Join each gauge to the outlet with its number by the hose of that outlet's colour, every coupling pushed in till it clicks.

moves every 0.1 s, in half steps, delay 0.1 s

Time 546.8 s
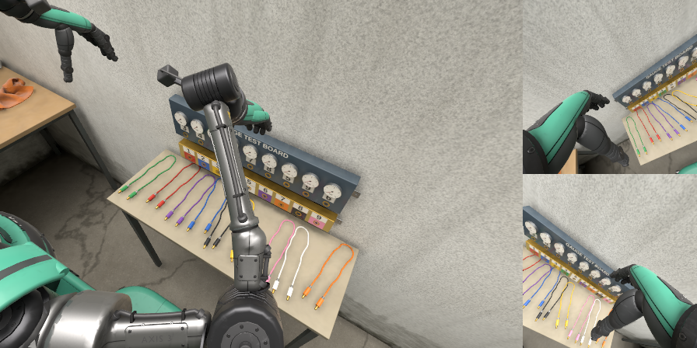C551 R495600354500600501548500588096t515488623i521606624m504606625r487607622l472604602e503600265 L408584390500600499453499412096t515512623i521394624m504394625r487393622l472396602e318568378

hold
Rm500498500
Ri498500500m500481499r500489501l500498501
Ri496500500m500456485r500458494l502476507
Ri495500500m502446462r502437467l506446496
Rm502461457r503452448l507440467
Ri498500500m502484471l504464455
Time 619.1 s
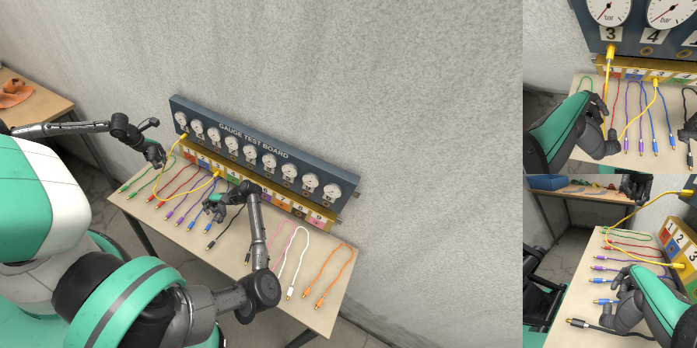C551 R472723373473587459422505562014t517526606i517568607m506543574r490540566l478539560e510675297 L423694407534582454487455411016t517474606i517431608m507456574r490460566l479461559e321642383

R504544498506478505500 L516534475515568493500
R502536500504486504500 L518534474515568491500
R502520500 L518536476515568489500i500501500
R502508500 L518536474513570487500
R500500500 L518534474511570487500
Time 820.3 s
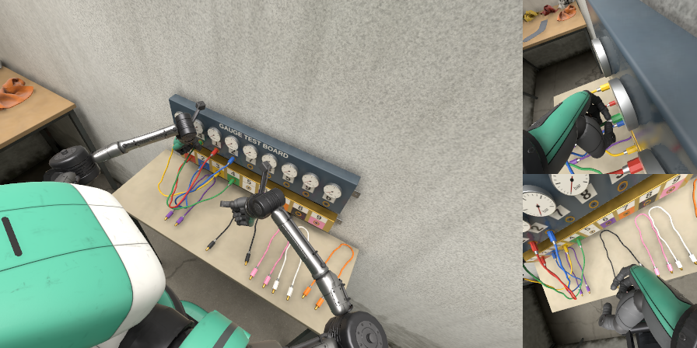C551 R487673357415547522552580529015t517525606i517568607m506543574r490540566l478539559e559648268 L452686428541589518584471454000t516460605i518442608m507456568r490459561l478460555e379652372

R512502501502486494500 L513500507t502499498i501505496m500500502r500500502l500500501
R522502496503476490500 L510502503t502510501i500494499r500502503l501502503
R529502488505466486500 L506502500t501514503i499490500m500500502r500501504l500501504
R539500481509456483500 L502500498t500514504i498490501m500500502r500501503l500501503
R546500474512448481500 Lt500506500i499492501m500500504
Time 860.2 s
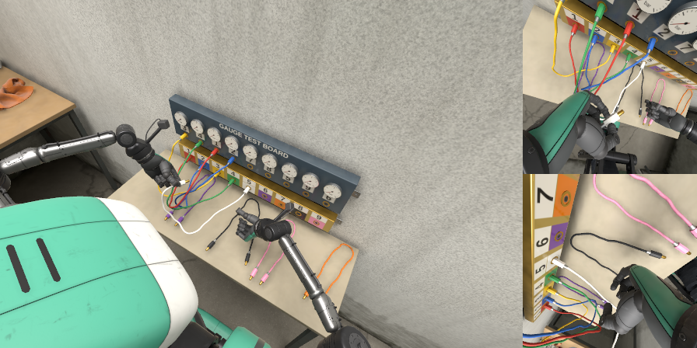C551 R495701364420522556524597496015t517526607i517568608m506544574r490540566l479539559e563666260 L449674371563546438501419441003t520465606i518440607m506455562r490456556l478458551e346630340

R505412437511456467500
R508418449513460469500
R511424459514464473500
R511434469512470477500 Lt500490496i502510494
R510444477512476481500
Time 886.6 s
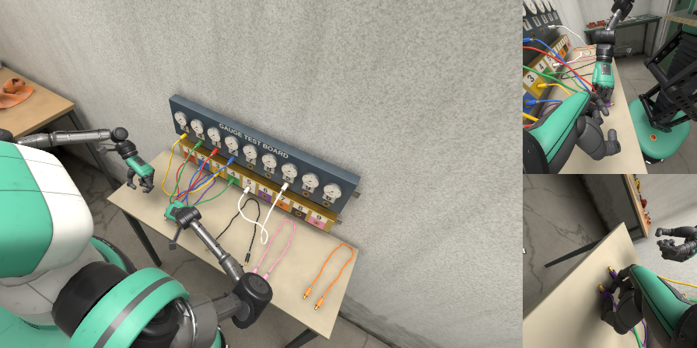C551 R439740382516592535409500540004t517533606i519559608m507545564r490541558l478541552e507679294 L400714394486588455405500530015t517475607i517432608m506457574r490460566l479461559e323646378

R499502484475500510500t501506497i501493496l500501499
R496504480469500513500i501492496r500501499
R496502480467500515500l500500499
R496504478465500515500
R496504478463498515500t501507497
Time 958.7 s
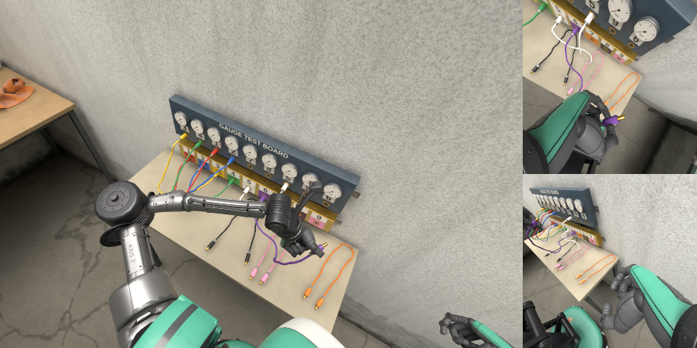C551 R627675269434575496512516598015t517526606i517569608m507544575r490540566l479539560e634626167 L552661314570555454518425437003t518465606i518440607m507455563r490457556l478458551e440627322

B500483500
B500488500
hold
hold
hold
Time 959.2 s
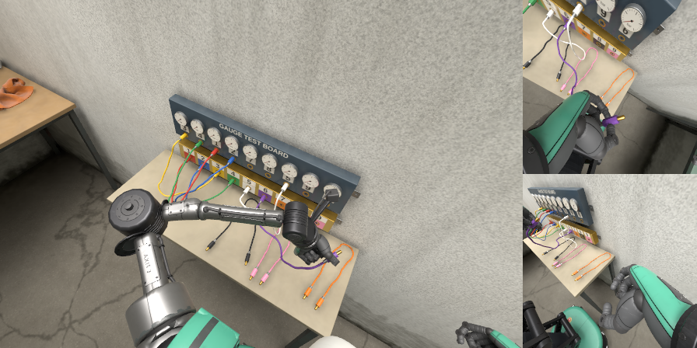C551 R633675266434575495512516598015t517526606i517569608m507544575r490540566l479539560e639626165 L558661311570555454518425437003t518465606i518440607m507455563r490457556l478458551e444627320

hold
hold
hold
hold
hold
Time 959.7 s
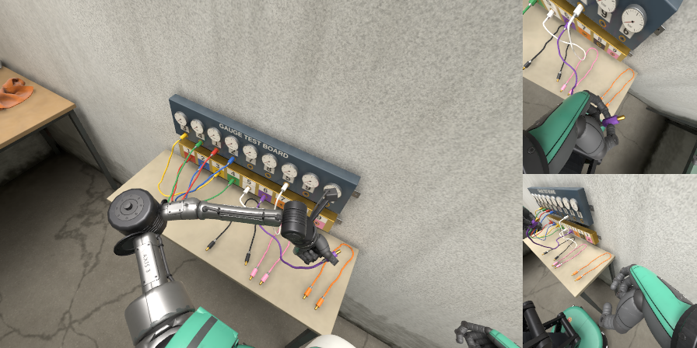C551 R633675266434575495512516598015t517526606i517569608m507544575r490540566l479539560e639626165 L558661311570555454518425437003t518465606i518440607m507455563r490457556l478458551e444627320

hold
R485500509500500504500 L497496514500492502500
R469500517501500510500 L496492528500482504500
R450500528503500514500 L496490545499472508500
R437500535503500514500 L497494556499464510500
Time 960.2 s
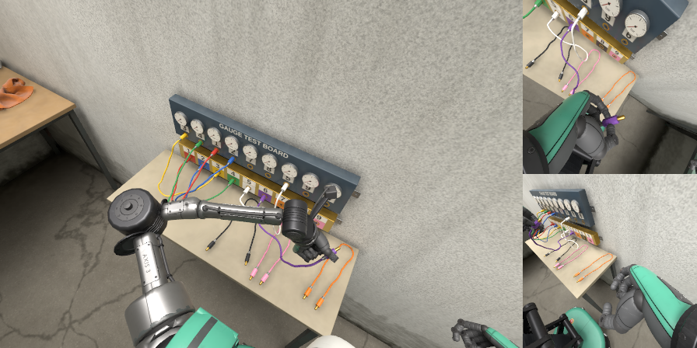C551 R629674268431572496511516598015t517526606i517569608m507544575r490540566l479539560e640628166 L557660315572556460524425438003t518465606i518440607m507455563r490457556l478458551e445627320

R420500547503500516500 L494506571499456512500
R408500552504500520500 L492524579497450512500
R404500554504500520500 L495544581497452510500t501489495i502511494
R408498554504500520500 L500564576497458510500t502487493i503513492
R416498549501500518500 L505572566497470508500t502484492i503515491e525514512
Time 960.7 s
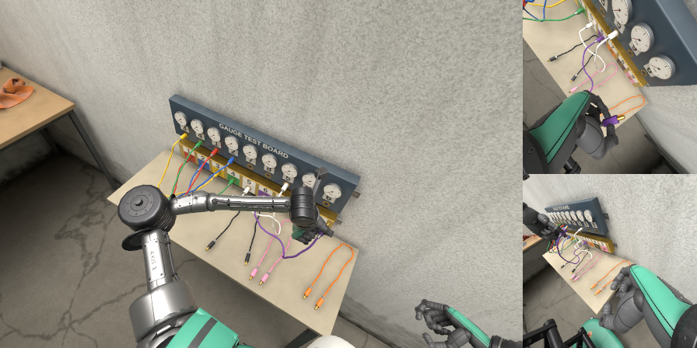C551 R607674281421561497508515599015t517526606i517569608m507544575r490540566l479539560e643638176 L557666335577563488553428455003t518465606i519440607m507455563r490457556l478458551e451628323

R425500542501500516500 L509574555498480506500t503482490i501517489e523514510
R437500535503502514500 L510566543500488502500t504480488i499519488
R448498528503502512500 L511558531500492502500t504478486i503521486
R458498522503500510500 L510546521t504477485i505521485
R469500517503500508500 L507536515
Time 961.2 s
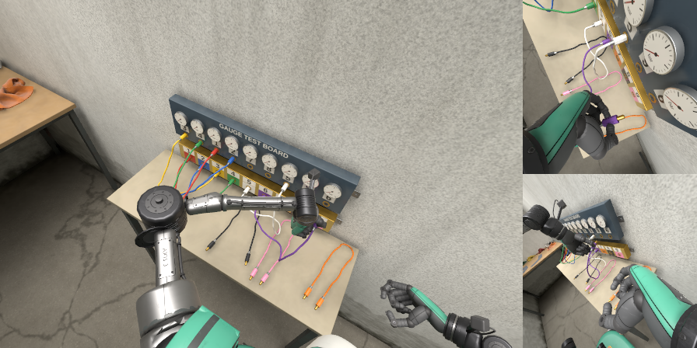C551 R590674291413550498506514599015t517526606i517569608m507544575r490540566l479539560e644647185 L559683347575566498561429465002t518465605i519441607m507455563r490457556l478458551e457632325

R485500509 L505520510t504479487i505520486
Lt503483491i504517490m500500499r499499499l500500499
Lt502487494i503513493m500499498r499499498l500499499
Lt501490496i502510495
Lt501490495r500500499
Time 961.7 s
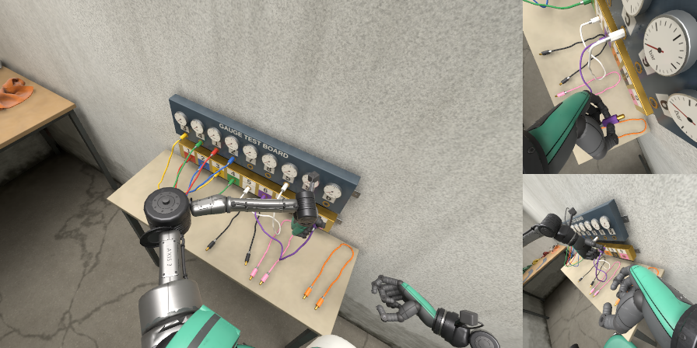C551 R587674293412548499506513599015t517526606i517569608m507544575r490540566l479539560e644649187 L560687349575566498561429465003t518465606i522441607m507454561r490456554l478457550e457633325

Li498511494m500501501r500500501l501501501
hold
hold
hold
hold
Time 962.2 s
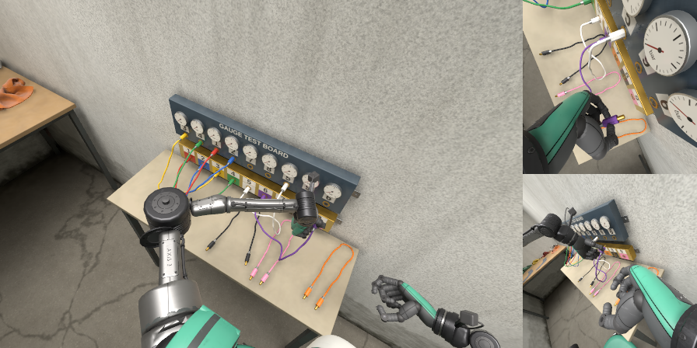C551 R587674293412548499506513599015t517526606i517569608m507544575r490540566l479539560e644649187 L560687349575566498561429465003t518465606i518440607m507455562r490456556l478458551e457633325

hold
hold
hold
hold
hold
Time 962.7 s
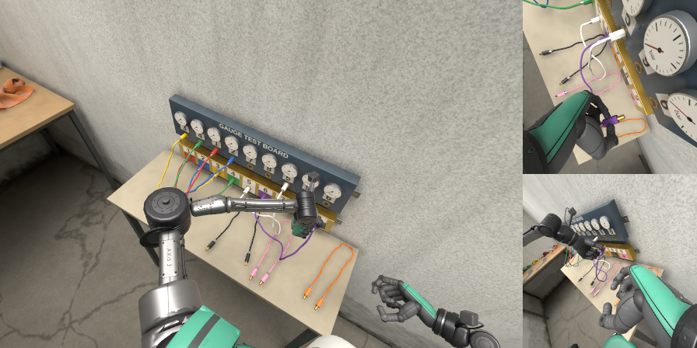C551 R587674293412548499506513599015t517526606i517569608m507544575r490540566l479539560e644648187 L560687349575566498561429465003t518465606i518440607m507455562r490456556l478458551e457633325

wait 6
L509500515494494502500
L521502530490490505500
L527504538489488507500
L525504536491488509500
L523502532491488509500
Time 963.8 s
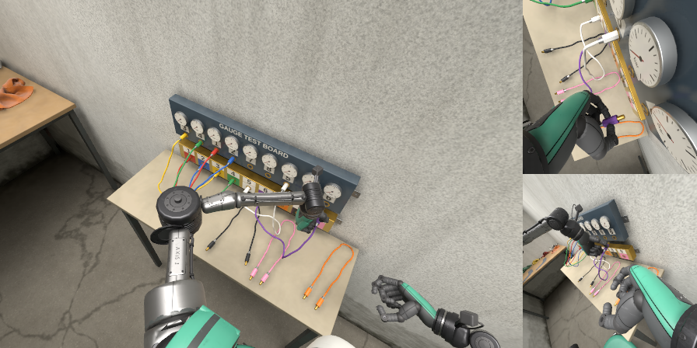C551 R587674293412548499506513599015t517526606i517569608m507544575r490540566l479539560e644648187 L565687357571570499568431476003t518465606i518440607m507455562r490456556l478458551e466633327

L520502526491488507500
L516502523494492504500e537494505
L512502519
L507500513
L505498510
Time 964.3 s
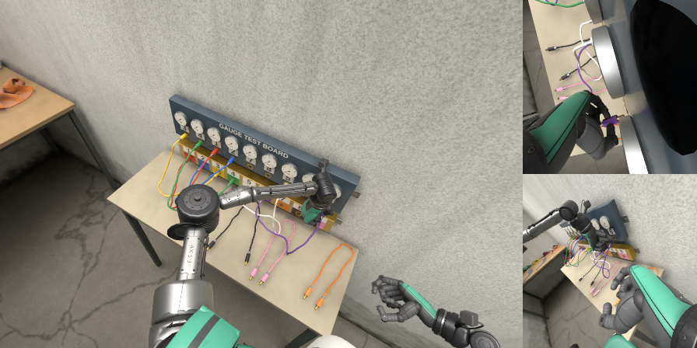C551 R587674293412548499506513599015t517526606i517569608m507544575r490540566l479539560e644649187 L569688362569572500571432481003t518465606i518440607m507455562r490456556l478458551e474633328

L502498506
L502498506
L502498506
L502500506
hold
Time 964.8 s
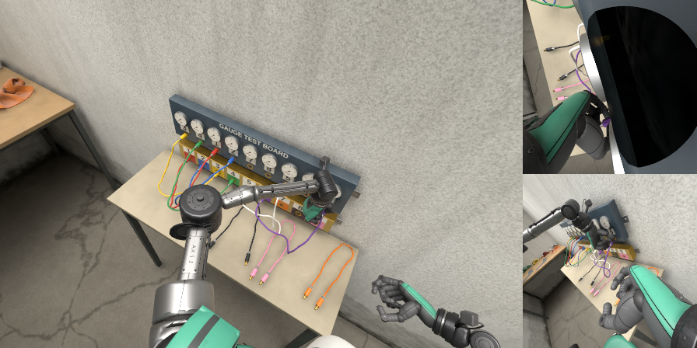C551 R587674293412548499506513599015t517526606i517569608m507544575r490540566l479539560e644649187 L569688363569572500571432481003t517466606i518440607m507455562r490456556l478458551e476633328

L500500502
Lt503486493i502512493
Lt503484491i503514491
Lt504481490i504517490
Lt504479488i504518488
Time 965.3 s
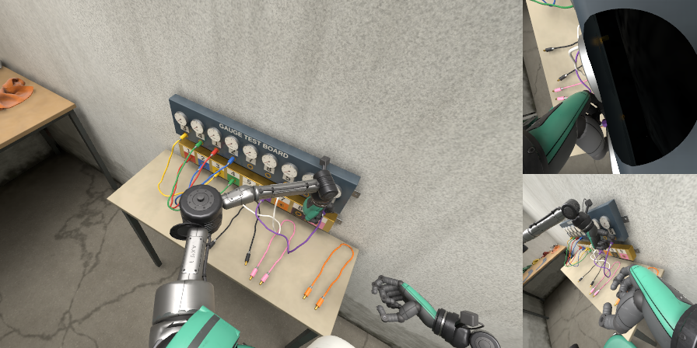C551 R587674293412548499506513599015t517526606i517569608m507544575r490540566l479539560e644649187 L570688363569572500571432481002t517465605i518441607m507455562r490456556l478458551e476633328

Lt505477486i505520486
Lt505477485i505521485
L498498504
L497496506
L495494508
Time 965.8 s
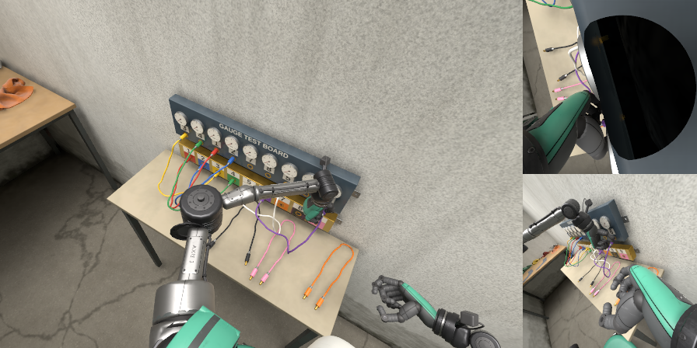C551 R587674293412548499506513599015t517526606i517569608m507544575r490540566l479539560e644649187 L569687364569572500571432481002t517465605i518441607m507455562r490456556l478458551e476633328

L495494510
hold
hold
hold
L501496510t507471478i507526479m500500501
L503496512t507470476i507527478
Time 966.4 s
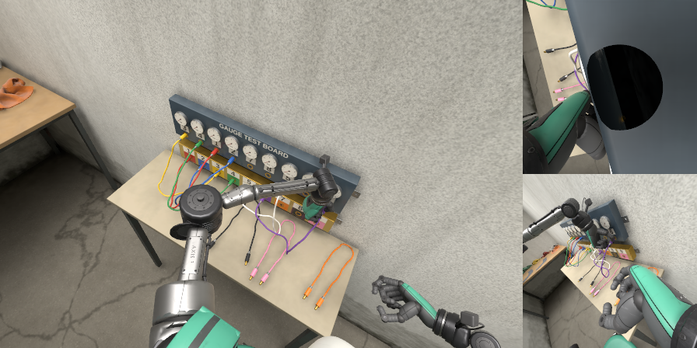C551 R587674293412548499506513599015t517526606i517569608m507544575r490540566l479539560e644649187 L569687364569572500571432481002t517465606i518441607m507455562r490456556l478458551e476633328

L505494516t507470476i507528477
L505496516t507470476
L505494518
L508494519
L510494521
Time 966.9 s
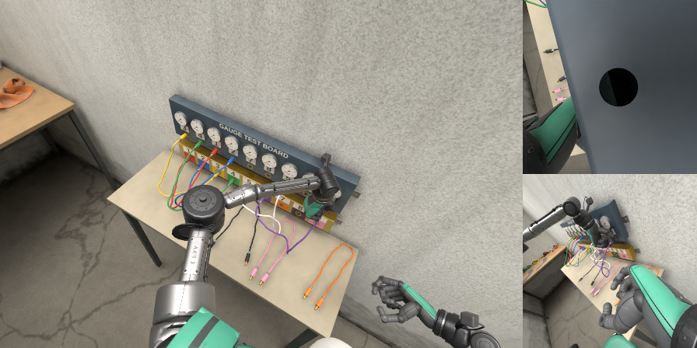C551 R586674292412548499506513599015t517526606i517569608m507544575r490540566l479539560e644649187 L570686365569572500571432481000t515462605i518439607m507455563r490456556l478458551e478633328

L512494523
L512492523
L512492523t508473478
L510494519
hold
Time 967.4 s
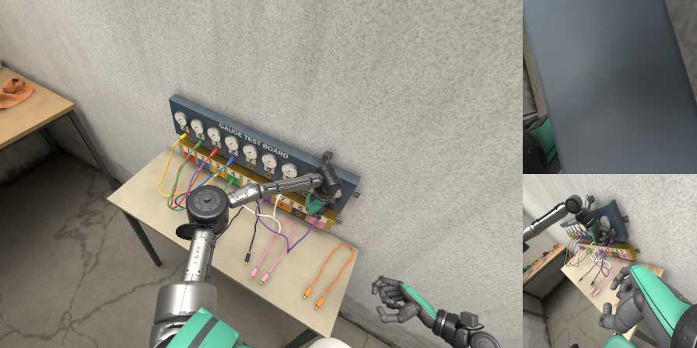C551 R586674293412548499506513599015t517526606i517569608m507544575r490540566l479539560e644649187 L572686367569572500571432481000t512460604i518437607m507455563r490456556l478458551e480633328

hold
hold
R501510508500492496500 L503496510t509477482i507530479r500501501l500500501
R497518512499482492500 L500498506t507489493i503518491m500501505r500500503l500500503
R494532519503472486500 L496500502t505506502i500502499m500500506r500504506l501501505
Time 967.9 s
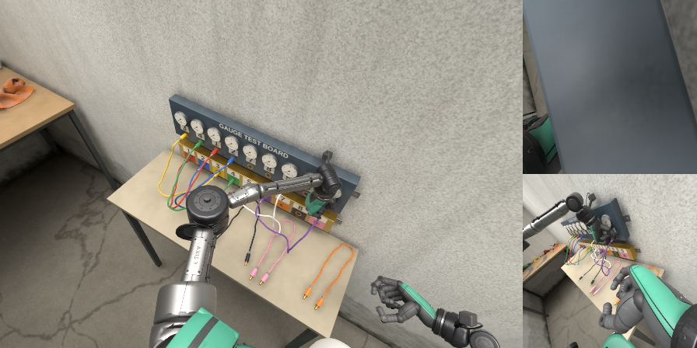C551 R586675293414550494500513599015t517526606i517569608m507544575r490540566l479539560e644650189 L571686367569572500571432482000t513460604i519437607m507456564r490457557l478458552e479633328

R490544521505464484500e495528565 L494500498t504514503i499494501m500501507r500502505l501502504
R484558525506456479500 Lt503514503i497493501m500500506l500501503
R480566528510450477500 L500500498t502510501i498494500m500500505r500500502
R476574528514448477500 Lt500503500i498498500m500500504r500500502l500500502
R476576530518446476500 L498502496t500499500i500501500m499500504r500500502
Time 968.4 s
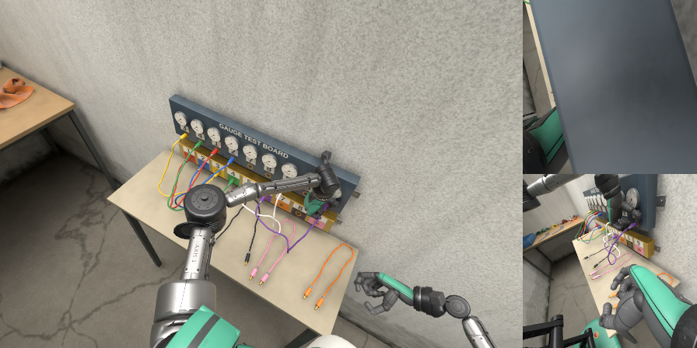C551 R583691299432566467464509593015t517526606i517569608m507544575r490540566l479539560e641660210 L571686367569572500571432481017t518476607i517431608m507456572r490459563l478460557e478632328

R476578530520446478500 L489498487500504500500i500501500m499500504r500500502
R478576530520446480500 L476492474500510502500r500500502l501500501
R478576528521448484500 L461484459502520504500m500500501
R478574524523452486500 L452480448504530506500t500500499m500500499l500501501e439484493
R482572520521458490500 L449482444508542505500l500501501
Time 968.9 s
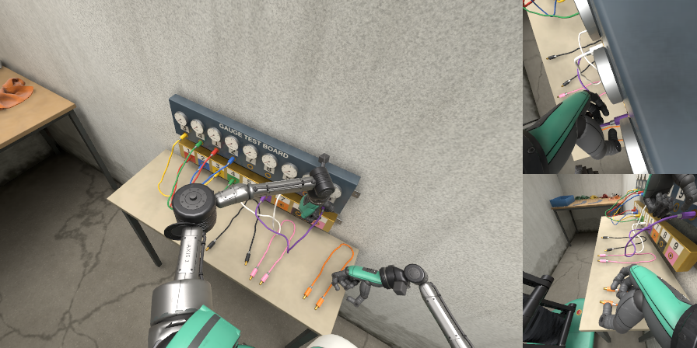C551 R578714306465582455424503565015t517526606i517569608m507544575r490540566l479539560e630667231 L562683358567574491568434468015t517474606i517432608m506457575r490459566l478460559e468631328

R485570517517466493500e464512545 L451486442511552507500
R491564513514474495500e467510535 L459490445513560509500m500500499
R493556509512480497500e472510524 L466494451515564509500
R494546504508486499500 L472498458515566507500
R498536502506492500500 L477500464516566505500
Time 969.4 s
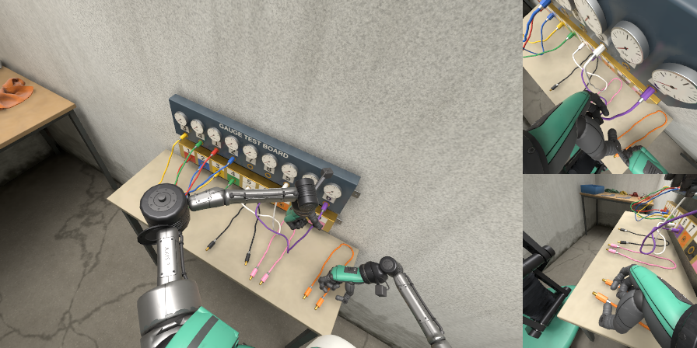C551 R577728309476587457413500549015t517526606i517569608m507544575r490540566l479539560e621670240 L552682345553580470547444432015t517474606i517432608m506457574r490459566l478461559e455629324

R500520500 L483502465516568503500
L485504469516568501500
R500500500 L488506471516568499500
L490506473518568495500e469500485
L492508473517568493500
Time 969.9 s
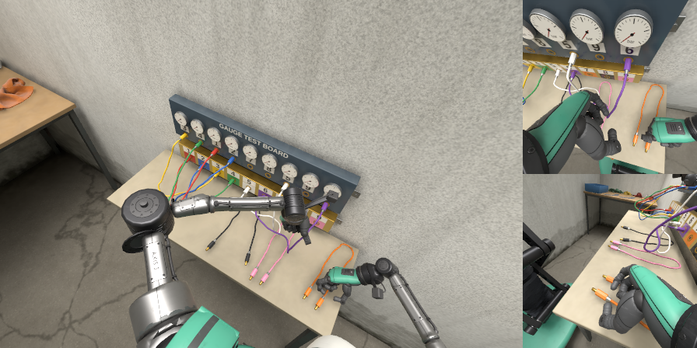C551 R577731309477588458412500548015t517526606i517569608m507544575r490540566l479539560e620671240 L547683337531585457497456410015t517474606i517432608m506457574r490459566l478461559e447630321

L492508475515568493500
L492508475513568491500
L492508475513568489500
L492508475511566487500
L492508475509566485500
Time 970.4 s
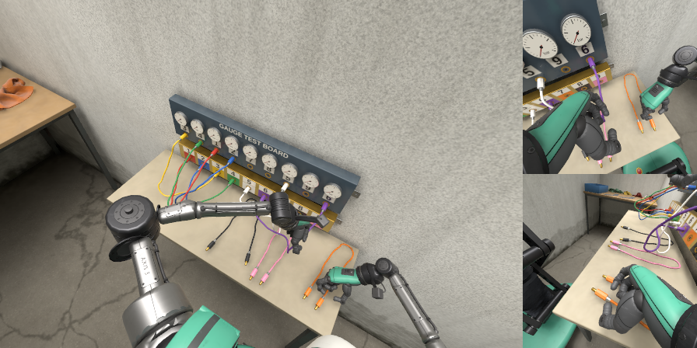C551 R577731309477588458412500548015t517526606i517569608m507544575r490540566l479539560e621671240 L545685330512588455442469425015t517474606i517432608m506457574r490459566l478461559e440632317

L492508475509568483500
L492510475507568483500
L494510474505568484500
L494510474503568484500e508506505
L494510476499566484500
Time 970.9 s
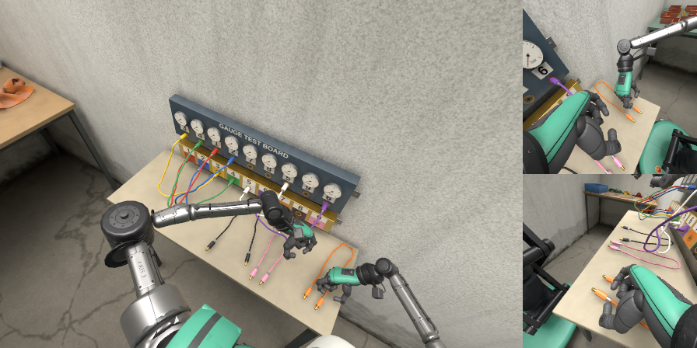C551 R577731309477588458412500548015t517526606i517569608m507544575r490540566l479539560e621671240 L542688323499589455406484470015t517474606i517432608m506457574r490459566l478461559e439635316

L494508476497564484500
L496506478497558484500
L497506482497550486500
L497504484495542490500
L497504486495536492500
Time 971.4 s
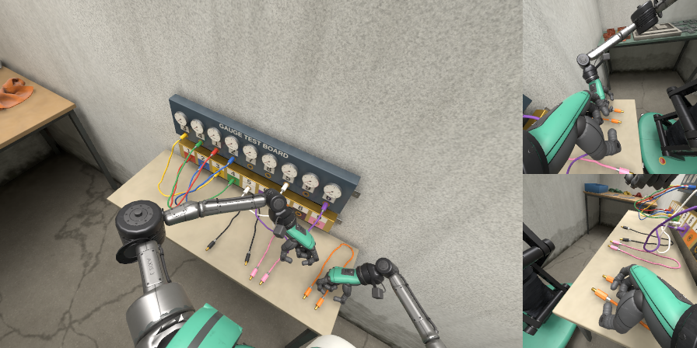C551 R577731309477588458412500548015t517526606i517569608m507544575r490540566l479539560e621671240 L541689318488589455402497521015t517474606i517432608m506457574r490459566l478461559e444639319

L497502492496528494500
L500502494498520496500
L500502496498512498500
L500500498
hold
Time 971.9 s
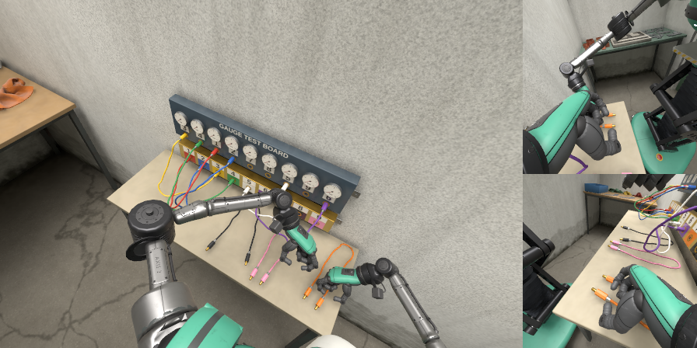C551 R577731309477588458412500548015t517526606i517569608m507544575r490540566l479539560e621671240 L540690317484588455406501534015t517474606i517432608m506457574r490459566l478461559e448641321

hold
R490510495500504500500
R479522490500510500500
R475532486500512498500
R477534488500512498500
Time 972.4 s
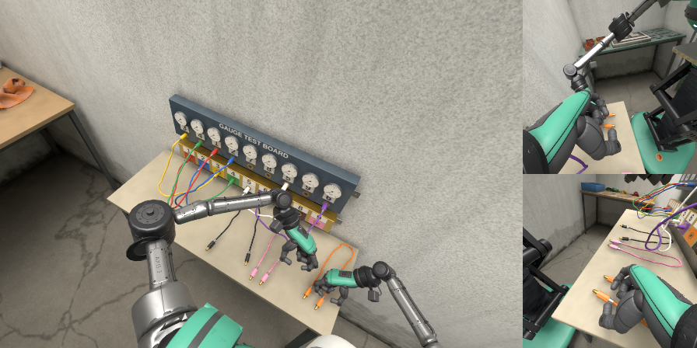C551 R573735307475588460416500554015t517526606i517569608m507544575r490540566l479539560e621673238 L540690317484588455406500534015t517474606i517432608m506457574r490459566l478461559e448641321

R483532491
R492528495500504500500
R496524498
R498518498
hold
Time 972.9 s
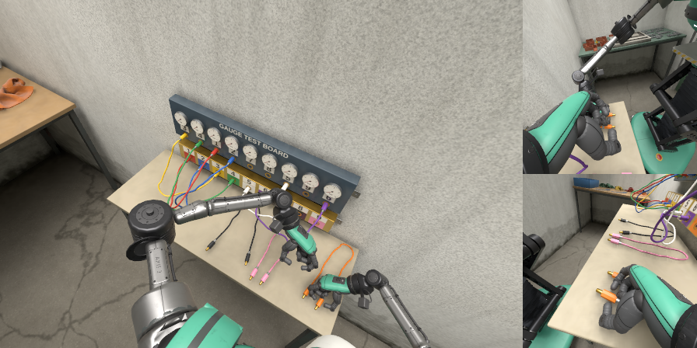C551 R571741307474588460417500556015t517526606i517568608m507544574r490540566l479539560e619676236 L540690317484588455406500534015t517474606i517432608m506457574r490459566l478461559e448641321

hold
Rt500502500i500497500
R500502498500500500500t500507500i501492500
Ri500497500
Rt501509497i502491496m500500498r500500498l500500499
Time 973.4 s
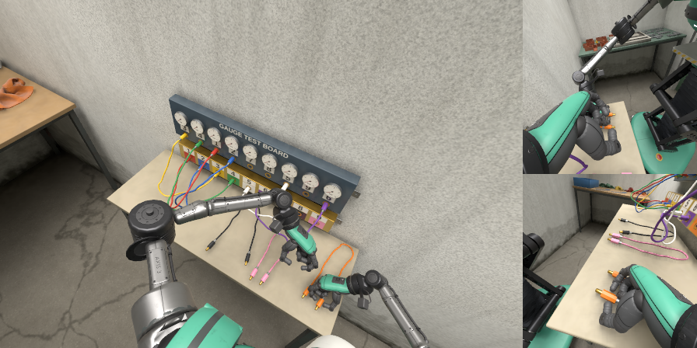C551 R571741307474588461417500556008t518530606i518563608m507544574r490540566l479539560e619676236 L540690317485588455406500534015t517474606i517432608m506457574r490459566l478461559e448641321

Rt502517491i504484490m500500497r500500497l500500497
Rt503523487i505480487m500500497r500500497
R500500500t501517491i503485491m500500497r500500497l501500497
Rt501514493i503486493m500500497r500500497
Rm500500497r500500497l500500498
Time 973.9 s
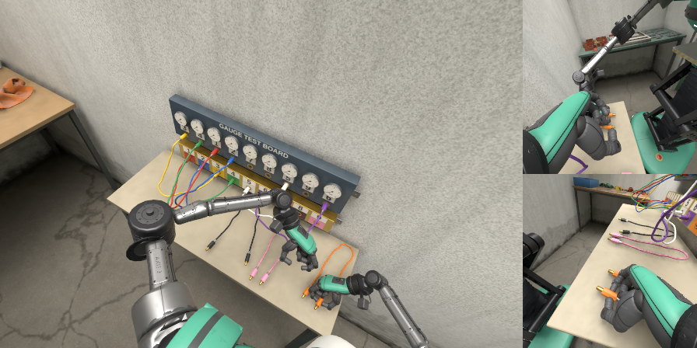C551 R571741307474588461417500556002t518536604i518560607m507545569r490540561l479540555e619676236 L540690317484588455406500534015t517474606i517432608m506457574r490459566l478461559e448641321

Rt501512494i503487493m500500497r500500497l500500498
Rt501508496i502490495m500500497l500500498
Rt501507497m500500497r500501497l500501498
Rm500500497l500501498
Ri501491495m500500497
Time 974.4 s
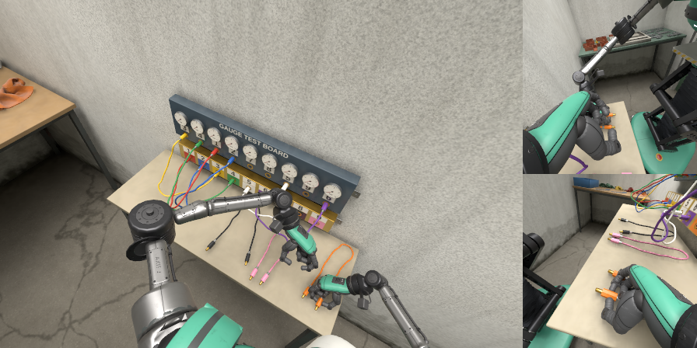C551 R571741307474588461417500556002t518535605i518560607m507545564r490541557l479541552e619676236 L540690317485588455406500534015t517474606i517432608m506457574r490459566l478461559e448641321

Rr499501499l500501499
R500494500
R500486500
R502476498r500502499
R504466498
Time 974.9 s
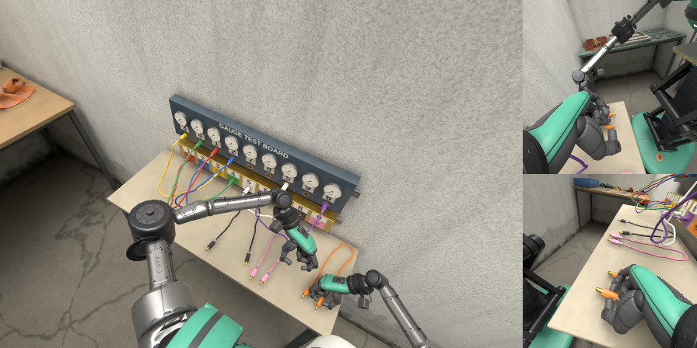C551 R571739306474588461417500556003t518535605i519560607m507545562r490542556l478542551e620675236 L540690317484588455406500534015t517474606i517432608m506457574r490459566l478461559e448641321

R506450496500496500500
R505434492500494500500e526472496
R509422487500492500500
R513414485500490500500
R513418483500490500500t502511495i502489494
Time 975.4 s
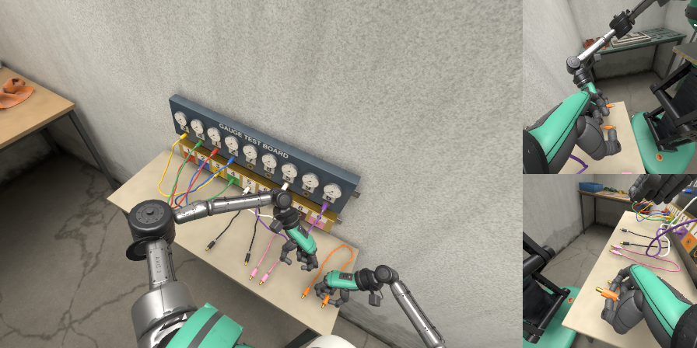C551 R573722304476588460414500551003t518535605i519560607m507545562r490543556l478542551e626669234 L540690317485588455406500534015t517474606i517432608m506457574r490459566l478461559e448640321

R511424485500490500500t502513493i502486492
R511436487498492500500t503516492i503484491
R509444489498492500500t503518490i500482488
R507456489i499484489m500501500l500500499
R505468492500494500500t503513494i502487493m500501499r500501499l500501499
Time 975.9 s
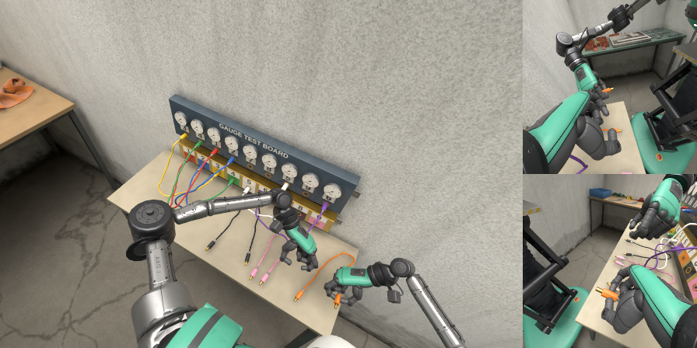C551 R575705300479588458411501545002t518535605i519559606m507545562r490543556l478542551e631664232 L540690317485588455406500534015t517474606i517432608m506457574r490459566l478461559e448640321

R504482496t502509496i501491495l500501499
R502490500
R500496500t502512494i502488493e504494502
Rt502515492i503486491m500500501r500499500e504494500
Rt502517491i503484490l501499501
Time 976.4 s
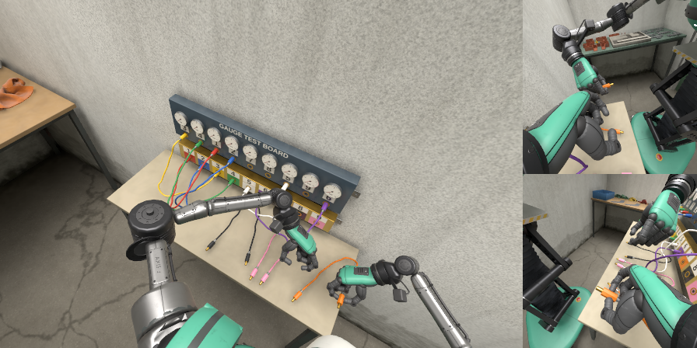C551 R576703300480588458410501544002t519535605i520559607m507546562r490543555l478543550e632663233 L540690317484588455406500534015t517474606i517432608m506457574r490459566l478461559e448641321

Rt503519489i502482488
Rt503521487i504480486
hold
Rt503522487i505478486
hold
